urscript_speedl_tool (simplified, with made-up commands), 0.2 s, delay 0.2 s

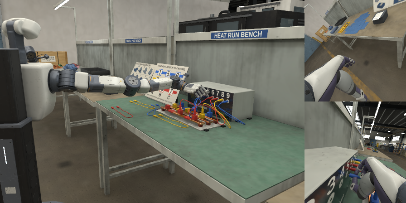R 330 323 1443, 69 72 -7, 42 -47 -78, 0, tips 17 36 106, 18 57 108, 7 45 64, -10 43 57, -22 41 51. L -797 249 1705, 0 100 0, 3 0 -100, 96, tips 15 12 123, 21 -106 124, 4 -106 125, -13 -107 122, -28 -104 102. Base. Camera 1252, 0 23 97, 100 0 0

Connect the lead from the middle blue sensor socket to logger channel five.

right: speedl(in_tool([0.019, -0.007, 0.011, -0.02, 0.31, -0.05]), a=5)
right: rq_move(255)
right: set_thumb([0.000, 0.000, 0.000])
right: set_index([0.000, -0.004, -0.008])
right: set_middle([0.000, 0.000, 0.000])
right: set_ring([0.000, 0.000, 0.000])
right: set_little([0.000, 0.000, 0.000])
left: speedl(in_tool([0.000, 0.000, 0.000, 0.00, 0.00, 0.00]), a=5)
left: rq_move(0)
left: set_thumb([0.000, 0.000, 0.000])
left: set_index([0.000, 0.000, 0.000])
left: set_middle([0.000, 0.000, 0.000])
left: set_ring([0.000, 0.000, 0.000])
left: set_little([0.000, 0.000, 0.000])
set_base([0.000, 0.000, 0.00])
